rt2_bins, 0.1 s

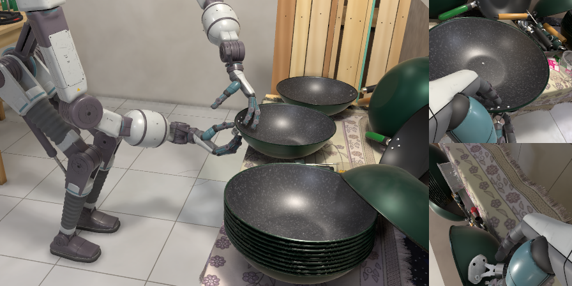R 644 60 585, 81 7 58, 52 -54 -66, 33, tips 22 31 153, 29 85 154, 6 85 154. L 633 81 651, -33 -60 -73, -93 9 35, 119, tips 20 14 152, 30 -118 154, 5 -151 151. Base. Camera 923 -1478 1347, -20 87 -46, 97 23 2

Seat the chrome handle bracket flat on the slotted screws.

0 128 128 128 128 128 128 200 127 130 128 128 126 128 128 127 128 128 128 128 128 128 128 0 128 128 128 128 128 128 128 128 128 128 128 128
